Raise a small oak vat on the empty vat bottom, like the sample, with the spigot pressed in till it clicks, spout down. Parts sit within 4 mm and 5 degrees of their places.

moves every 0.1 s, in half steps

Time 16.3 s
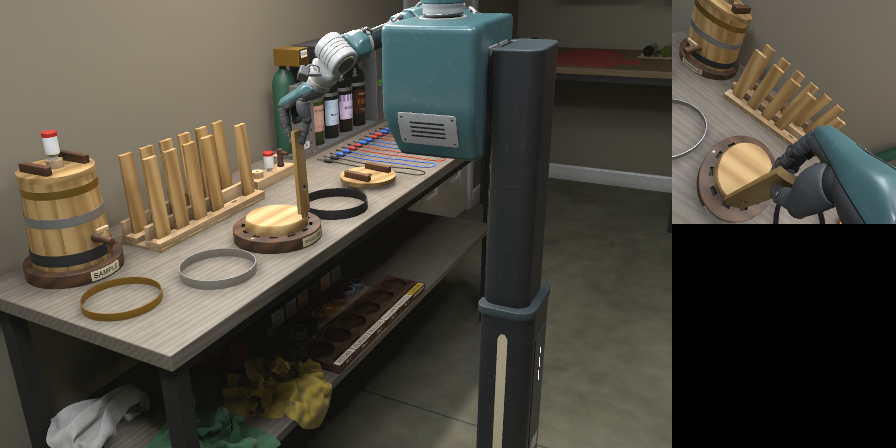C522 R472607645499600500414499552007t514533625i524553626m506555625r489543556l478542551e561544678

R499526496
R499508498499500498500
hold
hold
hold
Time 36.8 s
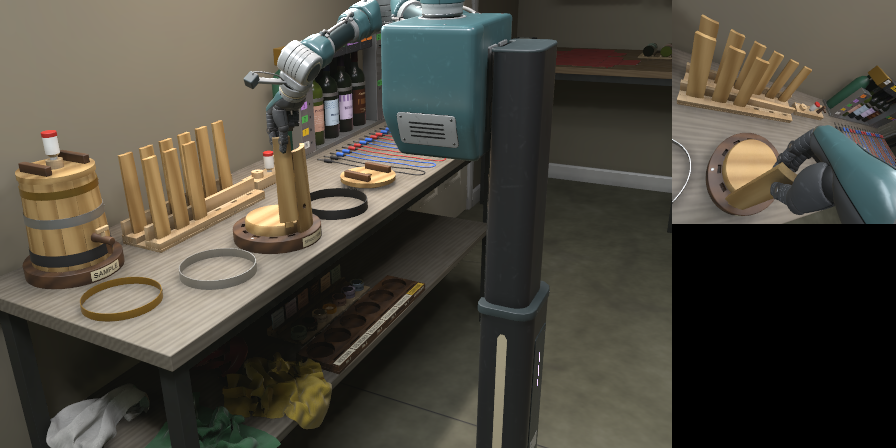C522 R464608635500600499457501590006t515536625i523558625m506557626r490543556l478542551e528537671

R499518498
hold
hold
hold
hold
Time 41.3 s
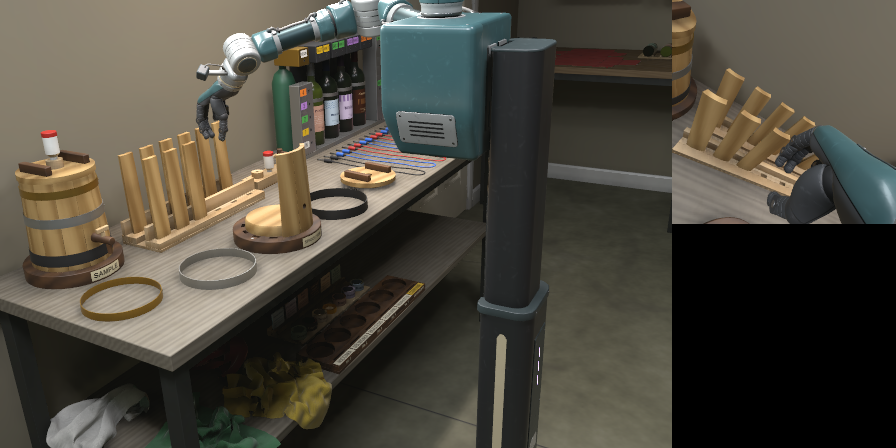C522 R419607666500600500423500564030t515524624i523569625m506569626r490540565l479539559e519538667

R417502553501480502500l500500501
R420502550501480502500
R435502538501484502500
R455502526502490499500
R478500512502494499500
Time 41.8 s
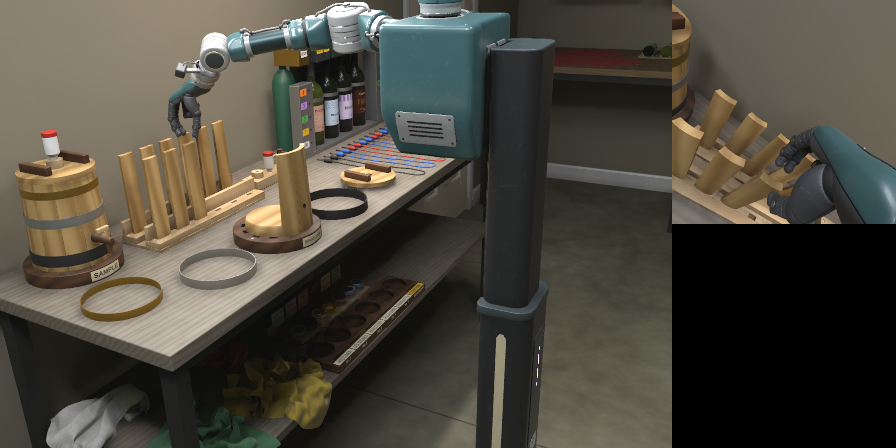C522 R401607677501600500415501552030t515524624i523569625m506569626r490540566l479539560e506546659

hold
R503498497501500502500
hold
hold
hold
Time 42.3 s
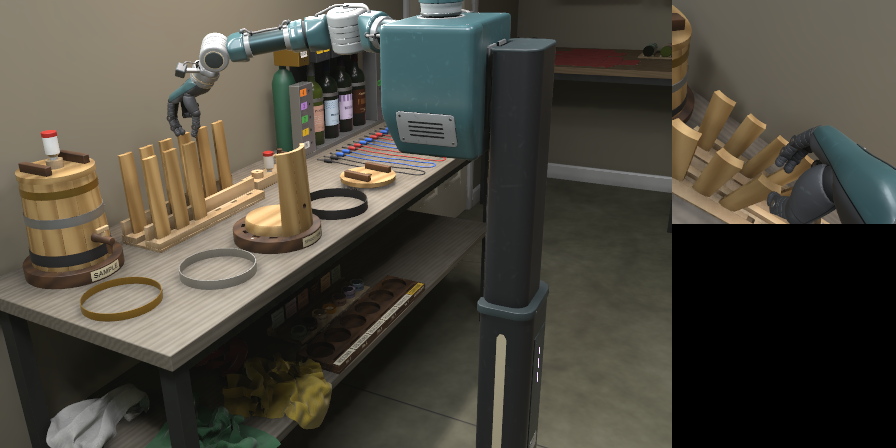C522 R401607677500600500414500551030t515524624i523569625m506569626r490540566l479539560e505547659

R499516496
R499530498t500502500i500497500m500496499
R501540498t500504500i500495500m500494499e490518492
R501542498m500494500
R501538496t500504500i500495500m500495500
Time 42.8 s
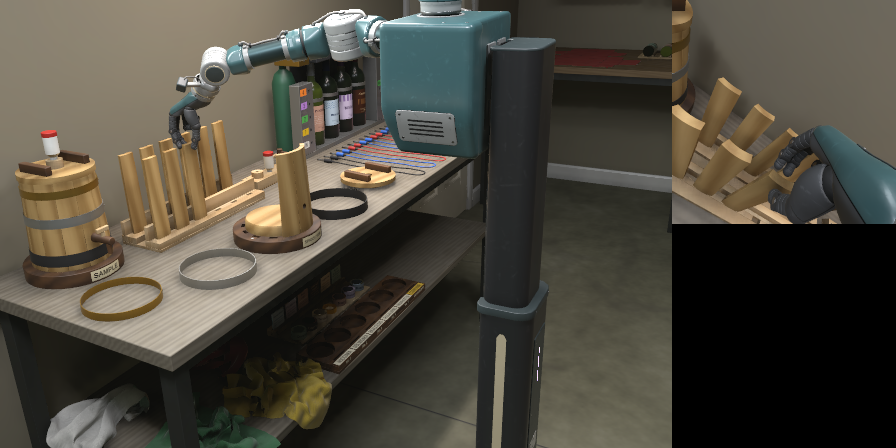C522 R401617678500600500414500552022t515527624i523565625m506563625r490540566l479539560e504550657

R503532495t500503500i500495500m500495500
R503516495t500503500i500495500m500495500
Rt500503500i500495500m500495500
Rt500504500i500495500m500495500
Rt500504500i500495500m500495500
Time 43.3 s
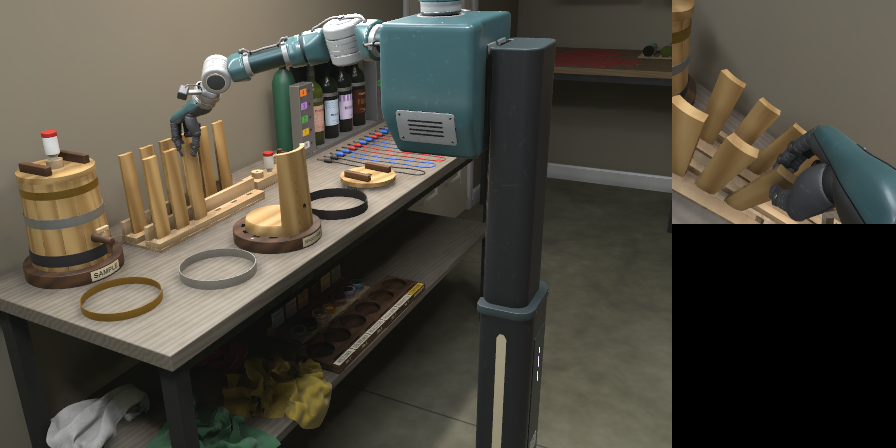C522 R401620677500600500414500552010t515532624i523557626m506556626r490540566l479539560e503553657

Rt500504500i500494500m500495500
Rt500499500m500500499
Rt500506498i500497498m500498498l500501499
Rt501513496i499497497m499496497r500500498l501500498
Rt502517495i499495497m499493497r500500497l501500497
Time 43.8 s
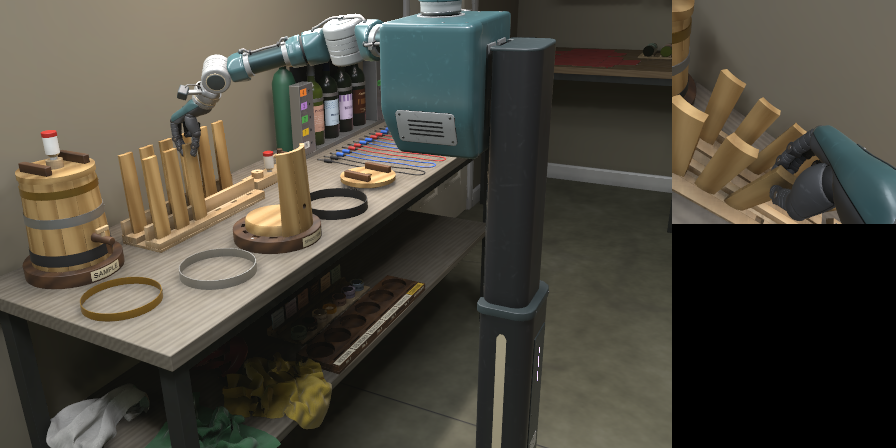C522 R401620677500600500414500552007t515533624i524555625m506555625r490540565l479539559e503553657

Rl501500497
Rt501514496i498493498r500500497
R503498497r500500497l501500497
hold
Rr500500497l500500498
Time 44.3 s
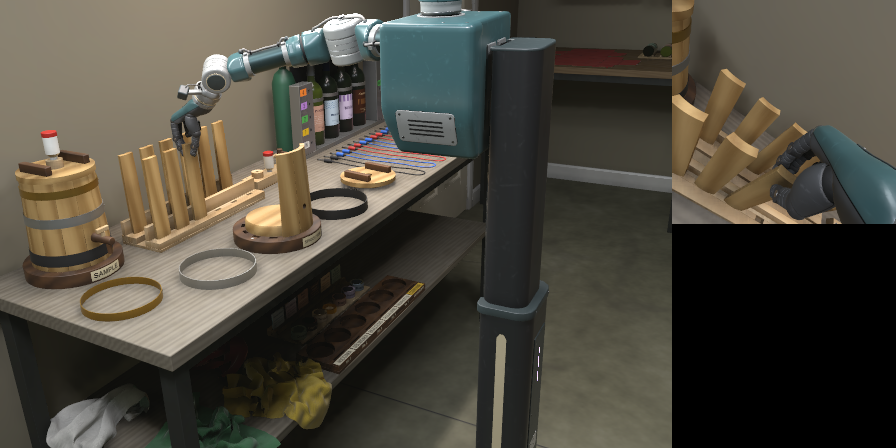C522 R401620678500600500414500552007t515533624i523555625m506555625r491540560l480539554e503552657

R503498495l500500498
hold
R503488495r499501498l500501498
R501472498
R503450495
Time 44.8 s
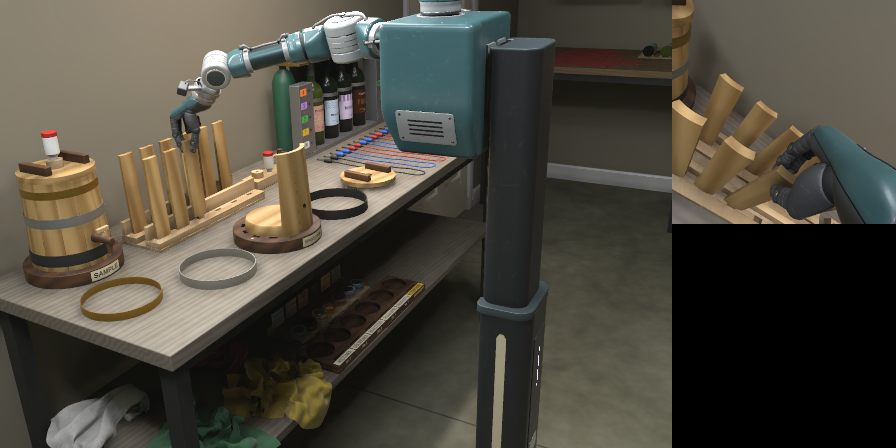C522 R401616678500600500414500552007t515533624i523555625m506555625r490540557l479540552e504551658

R506430492500502500500r500501499l500501499
R523432477500514500500
R552452453500532500500e532446520
R574476435500544500500r500502499l500501500e534448520
R583490429499548498500e526464514
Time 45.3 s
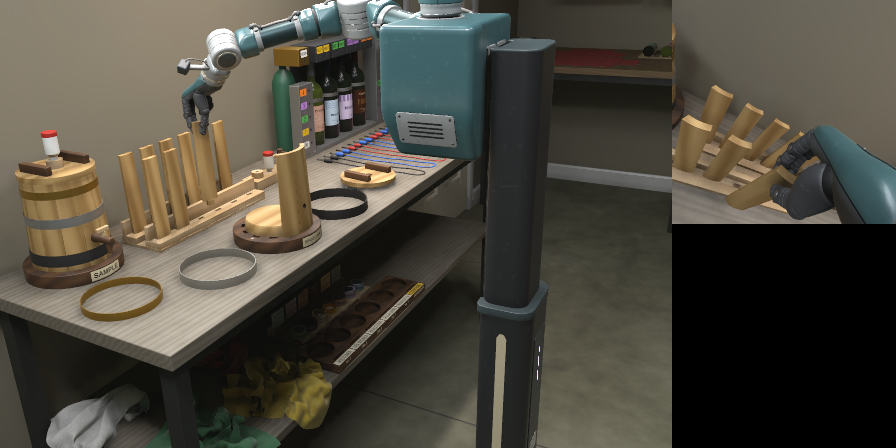C522 R413604668499600500430499571007t515533624i523555625m506555625r490542556l478541551e512539663

R582498427499550498500e516472506
R582502425499552498500e506480500
R582500425499552498500e501484498
R582500425498550499500e497488495
R584500426497550497500e492490492
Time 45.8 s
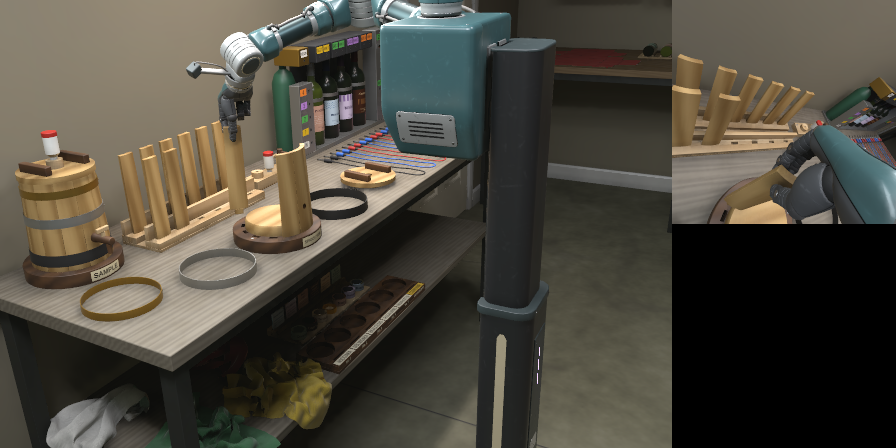C522 R436604649499600500470499595007t515533624i523555625m506555625r490543556l478542551e515533663

R584500426499552496500e485496490
R577504430499548498500e483502490
R568514437499542496500e483510492
R548524456497530497500e483516492
R523536477
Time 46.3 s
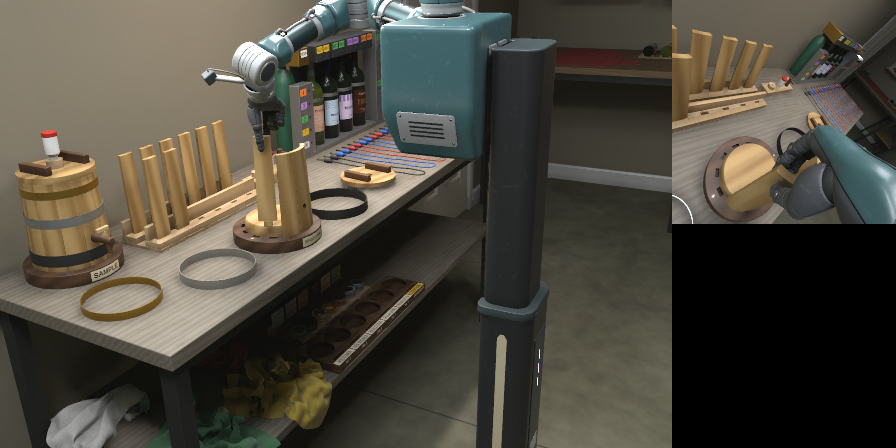C522 R453607636500600500505500600007t515533624i523555625m506555625r490543556l478542551e511533661

R508532492499504498500
R503516497
hold
R501500496
Rm500494497
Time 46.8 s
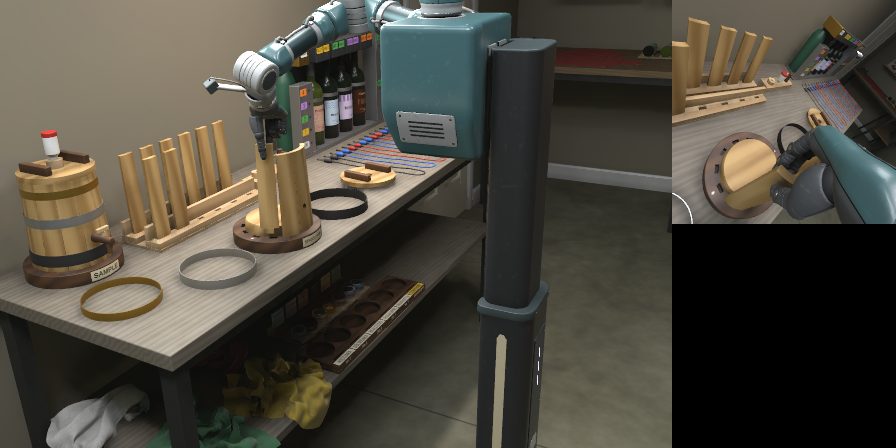C522 R453610635500600500506500600007t515533624i523555625m506555625r490543556l478542551e510536661

hold
hold
hold
hold
R499498498
hold
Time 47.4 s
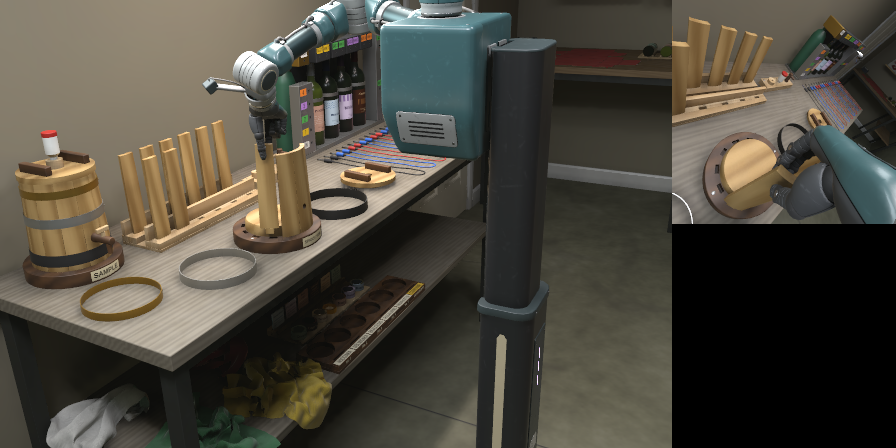C522 R453610635500600500506500600007t515533624i523555625m506555625r490543556l478542551e510536661

hold
hold
R506504498502494499500
R509510502504490499500
R509512502503492497500
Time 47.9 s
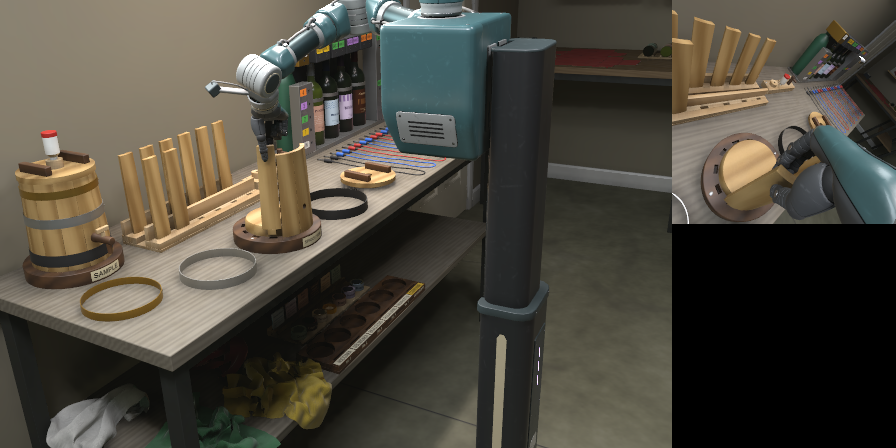C522 R454612636501600502502498600007t515533624i523555625m506555625r490543556l478542551e511536662

R504508499
R501506496502500499500
R501508496
R501512498m500495498
R502516499
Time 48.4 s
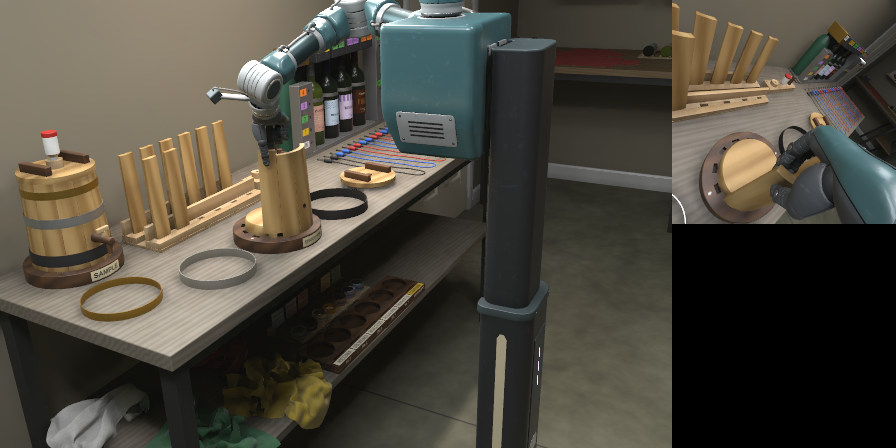C522 R454615636502600503501497600007t515533624i523555625m507555625r490543556l478542551e510537661

R502520499
R499520498499500502500
R499512496
hold
hold
R501504498
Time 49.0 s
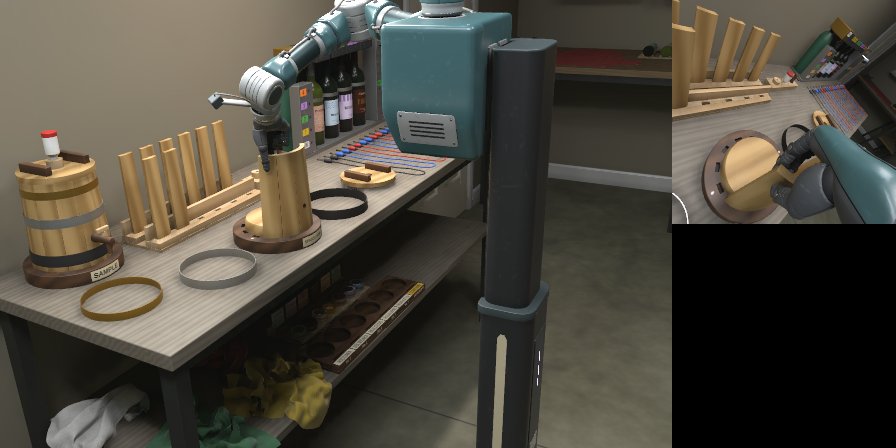C522 R454618637500600502501498600007t515533624i523555625m507555625r490543556l478542551e510540662

Rt501510497i499495498m499496498
R503502497t500504499i500498499m500498499
R501500498t500499500i500501500m500501500
Rt500499500i500501500m500501500
R501496496t500498500i500502500m500502500
R503482495t500498500i500503500m500502500
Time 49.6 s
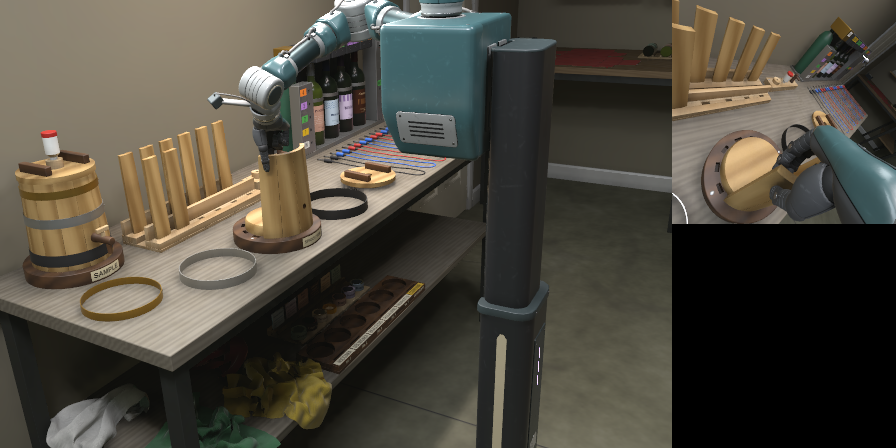C522 R454617637501600502501498600011t514531624i523557625m507557625r490543556l478542551e510540662

R499464496500498500500t500495500i500507500m500507500r500499501l500499501
R490446503500494500500t500491500i500512500m500512500r500499502l500500503e508464498
R473436509500486500500t501494500r500498506l500499504e507460496
R443456521500472500500t501498500i500506500r500499504l501497504e503478497
R416486534500460500500m499502500r500497504l501498505e498500499
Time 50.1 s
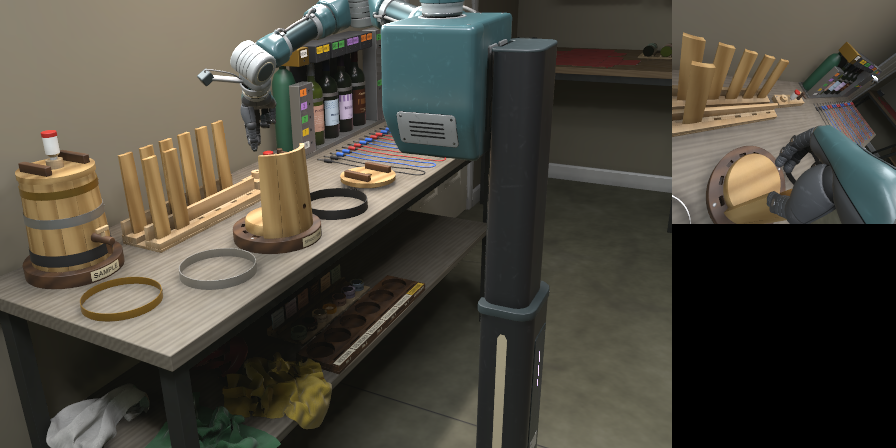C522 R445605640501600501486499599030t515524624i523569625m507569626r490541561l478539556e512532662

R403502542500454500500r500498503e493510498
R402504544501452502500r500499503e491510496
R403502542501452502500l500500502e486514493
R403500540501452502500e483520492
R403502540501452502500r500501501e476528488
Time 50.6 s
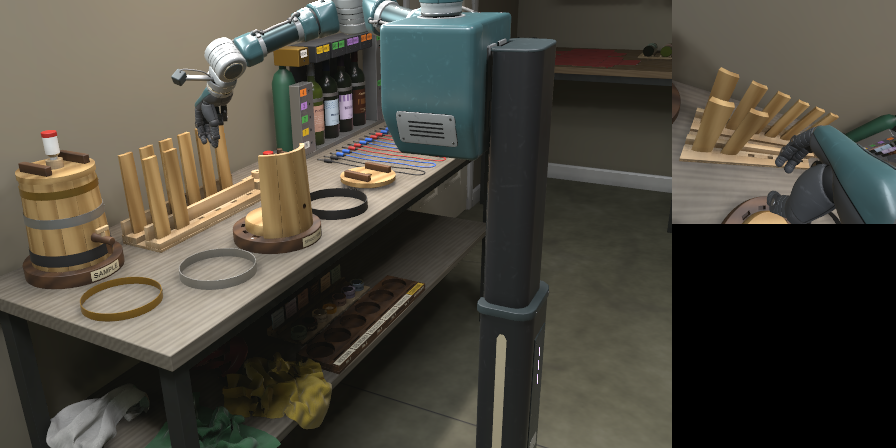C522 R418606652501600501445500583030t515525624i523570625m506569625r490539564l478539560e508535660

R403502542501450502500r500501501e471530483
R404504544501452502500r500501501e467532476
R407502541501454504500
R423502530501462504500r500500501
R447504520501472502500
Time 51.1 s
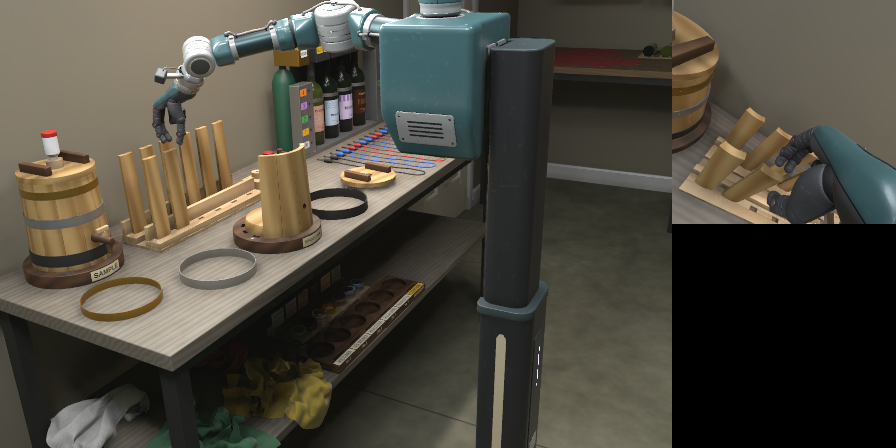C522 R394607662501600500416501555030t515525624i523570625m506569625r490540566l478539560e499544653

R473502509501486502500
hold
hold
hold
R501514498
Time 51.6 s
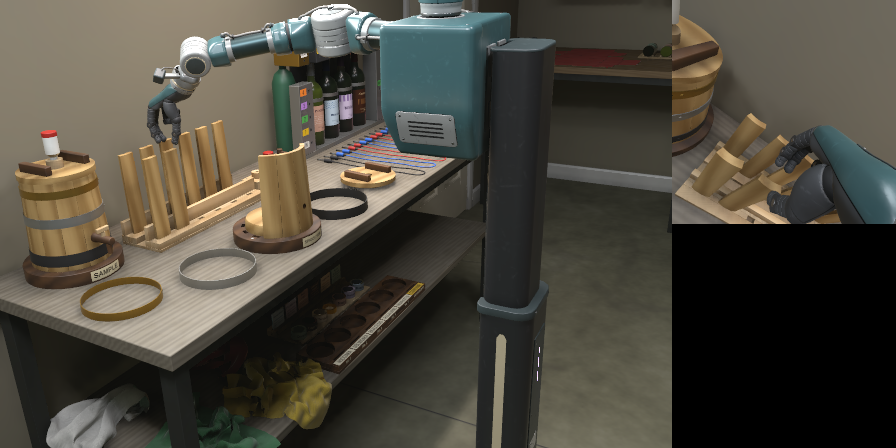C522 R392608663500600500414500552030t515525624i523570625m506569625r490540566l478539560e497546650

R499532498t500503500i500497500m500497500
R499542498t500505500i500495500m500495500
R501542498i500495500m500495500
R503538495t500504500i500495500m500494500
R503530495t500504500i500495500m500495500
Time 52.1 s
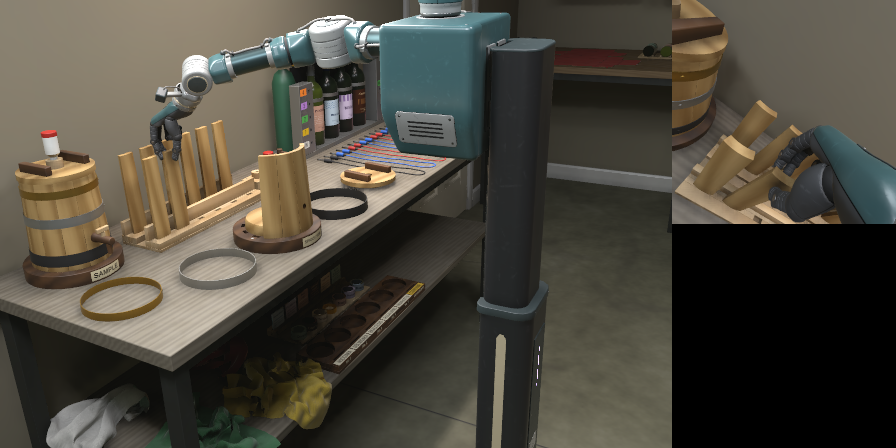C522 R392619663500600500414500552018t515530624i523563626m506563626r490540566l478539560e496552649

R501516498t500504500i500495500m500494500
Rt500504500i500494500m500494500
Rt500504500i500494500m500494500
R503498495t500499500i500494500m500494500
Rt500501500i500497500m500498499
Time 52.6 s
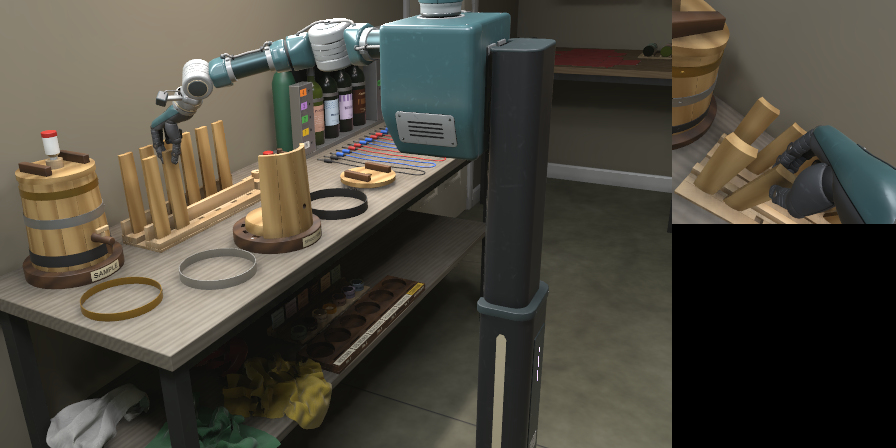C522 R392620663500600500414500552009t515531625i524556626m506555626r490540566l478539560e495554649

Rt500508498i500498499m500497498r500500499l500500499
Rt501515496i499497498m500497497r500500497l501500497
Rt501518494i499494497m500494497
R503496495t501515495r500500497l501501497
R503482495t501515495i498492497m499492496r500500497l501500497e497486497
